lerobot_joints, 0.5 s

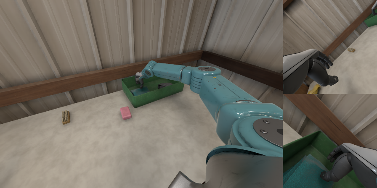R joints 86 57 -84 63 61 -41 36, 672 -500 68, 13 -4 -99, 95 -28 13, 45, tips 15 15 124, 21 75 125, 4 75 126. L joints 40 66 -27 133 43 -56 38, 519 243 177, 38 -14 -91, -86 31 -41, 38, tips 15 -21 125, 21 -73 125, 4 -73 125. Torso joints 243. Base. Head -42 38. Camera 159 -58 509, 59 -53 -61, -67 -74 0
{"right_j1.pos": 85.8, "right_j2.pos": 57.3, "right_j3.pos": -84.4, "right_j4.pos": 63.4, "right_j5.pos": 61.5, "right_j6.pos": -40.5, "right_j7.pos": 35.6, "right_grip.pos": 46, "right_thumb_x.pos": 15.3, "right_thumb_y.pos": 15.2, "right_thumb_z.pos": 124.1, "right_index_x.pos": 21.2, "right_index_y.pos": 74.7, "right_index_z.pos": 125.4, "right_middle_x.pos": 4.1, "right_middle_y.pos": 74.7, "right_middle_z.pos": 125.5, "left_j1.pos": 40.3, "left_j2.pos": 66.1, "left_j3.pos": -27.2, "left_j4.pos": 132.8, "left_j5.pos": 42.9, "left_j6.pos": -56.0, "left_j7.pos": 38.3, "left_grip.pos": 39, "left_thumb_x.pos": 14.8, "left_thumb_y.pos": -20.6, "left_thumb_z.pos": 124.5, "left_index_x.pos": 21.4, "left_index_y.pos": -73.4, "left_index_z.pos": 125.4, "left_middle_x.pos": 3.8, "left_middle_y.pos": -73.0, "left_middle_z.pos": 125.1, "t1.pos": 242.5, "forward.pos": 0.0, "left.pos": 0.0, "turn_left.pos": 0.0, "pan.pos": -42.0, "tilt.pos": 37.9}

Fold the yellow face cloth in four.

{"right_j1.pos": 92.5, "right_j2.pos": 63.2, "right_j3.pos": -85.9, "right_j4.pos": 74.1, "right_j5.pos": 61.1, "right_j6.pos": -47.4, "right_j7.pos": 38.4, "right_grip.pos": 43, "right_thumb_x.pos": 15.4, "right_thumb_y.pos": 18.7, "right_thumb_z.pos": 124.1, "right_index_x.pos": 21.1, "right_index_y.pos": 74.8, "right_index_z.pos": 125.4, "right_middle_x.pos": 4.2, "right_middle_y.pos": 74.8, "right_middle_z.pos": 125.5, "left_j1.pos": 40.6, "left_j2.pos": 66.2, "left_j3.pos": -27.1, "left_j4.pos": 132.9, "left_j5.pos": 43.1, "left_j6.pos": -56.2, "left_j7.pos": 38.4, "left_grip.pos": 39, "left_thumb_x.pos": 14.9, "left_thumb_y.pos": -20.3, "left_thumb_z.pos": 124.5, "left_index_x.pos": 21.4, "left_index_y.pos": -73.4, "left_index_z.pos": 125.4, "left_middle_x.pos": 3.9, "left_middle_y.pos": -73.1, "left_middle_z.pos": 125.0, "t1.pos": 241.2, "forward.pos": 0.0, "left.pos": 0.1, "turn_left.pos": 0.0, "pan.pos": -42.0, "tilt.pos": 37.9}
